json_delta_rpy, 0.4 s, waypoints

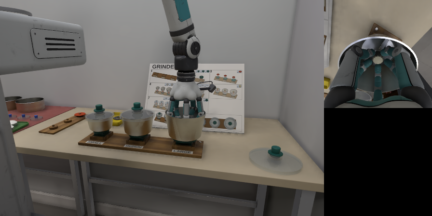R 446 -282 96, 0 0 -100, -90 43 0, 33, tips 0 -25 146, 24 -8 147, 15 20 147, -15 20 146, -23 -8 147. Base. Camera -237 -368 346, 93 23 -27, 24 -97 -1

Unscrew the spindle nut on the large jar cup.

{"arm": {"position": {"x": 0.4, "y": -0.9, "z": -2.3}, "rotation": {"roll": -0.1, "pitch": 0.3, "yaw": 0.8}, "grip": 0.15, "thumb": {"thumb_x": 0.0, "thumb_y": 5.0, "thumb_z": 0.0}, "index": {"index_x": -4.9, "index_y": 1.8, "index_z": 0.1}, "middle": {"middle_x": -3.0, "middle_y": -4.0, "middle_z": 0.0}, "ring": {"ring_x": 2.0, "ring_y": -3.0, "ring_z": 0.0}, "little": {"little_x": 5.0, "little_y": 2.0, "little_z": 0.0}}, "base": {"forward": 0.0, "left": 0.1, "turn_left": 0.0}}
